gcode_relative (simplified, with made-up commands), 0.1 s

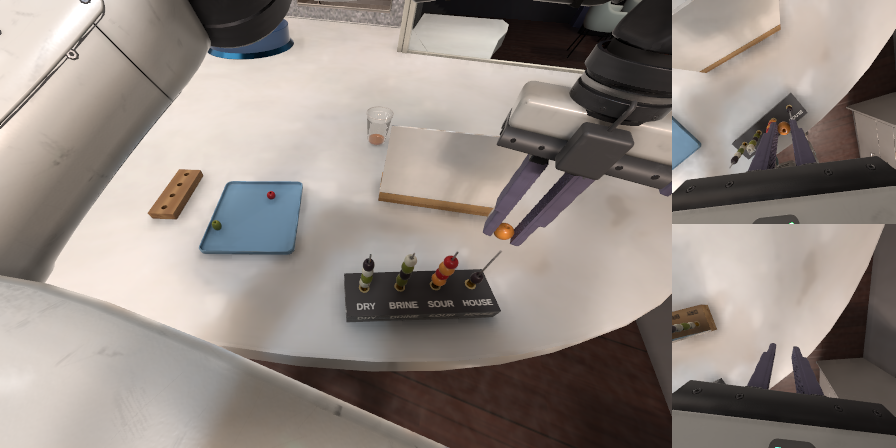R 599 -396 177, 0 0 -100, -24 -97 0, 30. L 412 -118 184, 0 0 -100, -18 -98 0, 23. Base. Head 20 51. Camera 142 26 444, 60 22 -77, 34 -94 0

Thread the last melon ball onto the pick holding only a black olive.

T2 G91 G1 X-0.8 Y-3.7 Z0.3 A0.0 B0.0 C0.0 S17.2
